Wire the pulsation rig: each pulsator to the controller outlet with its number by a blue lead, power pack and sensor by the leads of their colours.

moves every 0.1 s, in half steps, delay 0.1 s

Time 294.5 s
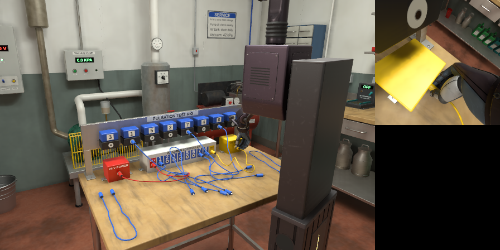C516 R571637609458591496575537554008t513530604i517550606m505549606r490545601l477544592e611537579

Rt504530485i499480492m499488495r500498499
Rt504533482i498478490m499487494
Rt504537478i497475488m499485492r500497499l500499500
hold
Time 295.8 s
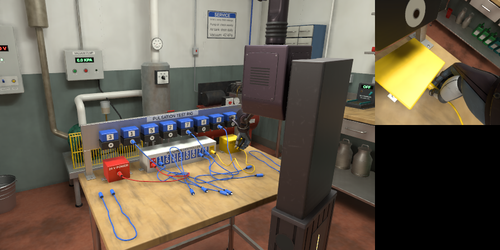C516 R571637608458591496575537554007t515530604i518551606m503548607r490544601l477542592e611537579

R500498497
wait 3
Rt503536479r501497499
Rt502530485i499480491m501490494r500501500l499503500
Rt499511496i500494497m501500498r500509501l499507501
Rt498493500i501506499m500509499r499513501l499518500
Rt498489500i501509499m500511499r500510500l500514500
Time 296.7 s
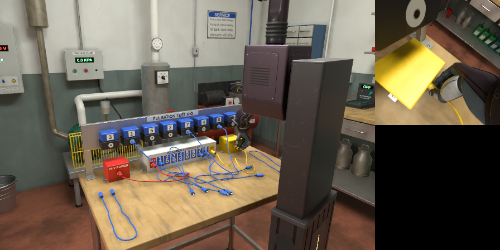C516 R571637608458591496575537554009t515530604i516552606m503551606r490548602l476547592e611537579

Rt498487500i501508499m500510499r500509500
Rt499492501m500504500l501505499
Rt500498500i501501500
hold
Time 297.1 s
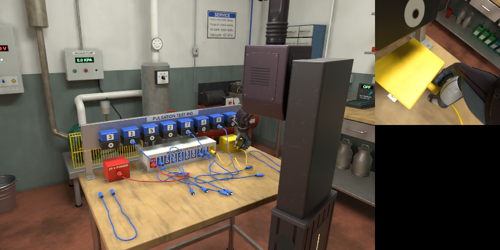C516 R571637608458591496575537554030t513518604i518561605m503561605r490559602l477560592e611537579

R503498497t500501500
R508494494498500499500
R514486489
R520474482
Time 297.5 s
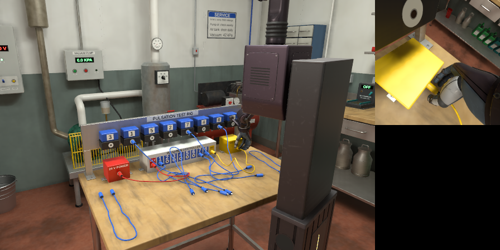C516 R572636608458591495575537554028t513519604i518560605m503560605r490560602l477561591e613536579

R527460470
R531446458
R533434447500498500500
R527424442500494500500
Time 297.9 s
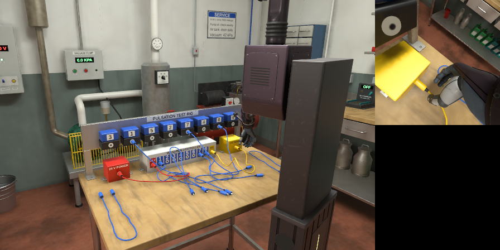C516 R579627601459591495575537554028t513519604i518560605m503560605r490560602l477561591e625529576

R514428442500482500500
R498442442500468500500
R481468441498452499500
R467490439498438499500
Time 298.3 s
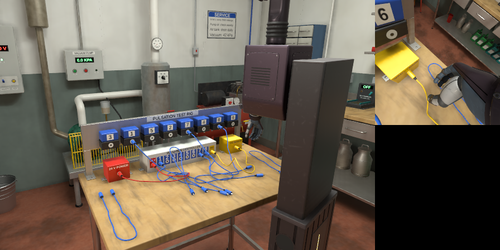C516 R581614589460591489565537566028t513519604i518560605m503560605r490560602l477561591e636525571

R459504436498430499500
R455510435498426499500
R455512435498426499500
R455512435500424500500
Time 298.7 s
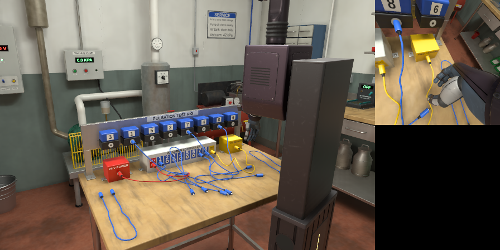C516 R573615575472591470525537590028t513519604i518560605m503560605r490560602l477561591e633527572

R455512435500424500500
R453512434498424499500e469522513
R453512434498426499500e463524514
R455512432500426500500e459528513
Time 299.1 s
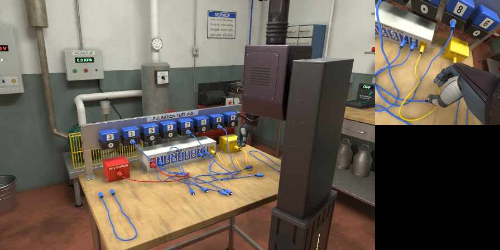C516 R564617561493591460474537589028t513519604i518560605m503560605r490560602l477561591e626531575

R453512431501426498500
R452514430503426500500
R446514427505428504500e436538509
R437516423506432508500
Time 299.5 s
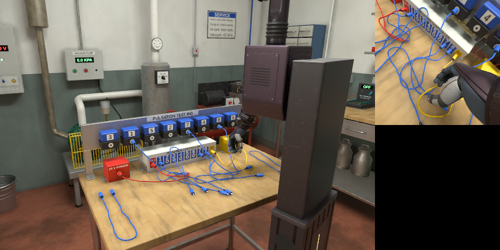C516 R555620547514592463431536563028t513519604i518560605m503560605r490560602l477561591e613538578

R429518416509436515500
R423518414511440522500e428562487
R416520411510442529500e457590465
R414520412509444530500e490614440
